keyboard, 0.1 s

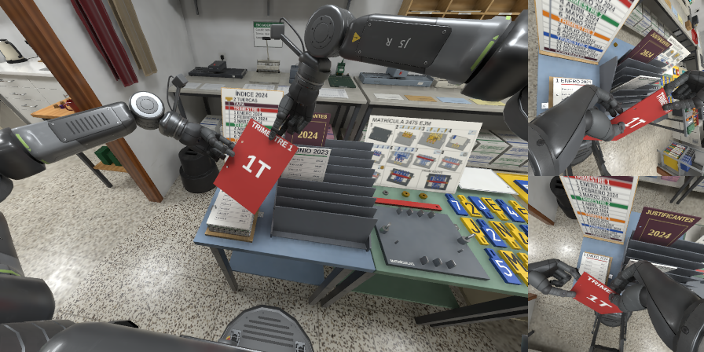R 24 245 388, -54 71 -44, 25 64 73, 0, tips 15 41 124, 24 53 125, 7 53 125, -10 42 56, -22 42 51. L -84 298 382, 81 26 -53, -27 -65 -71, 15, tips 15 -31 124, 24 -61 126, 6 -63 125, -10 -41 66, -22 -40 59. Base. Head 8 45. Camera 600, 0 71 70, 100 0 0

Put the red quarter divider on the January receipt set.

R> middle 0 -1 -1 ring 0 1 0 L> x8 thumb 0 -1 0 index 0 2 0 middle 0 1 0
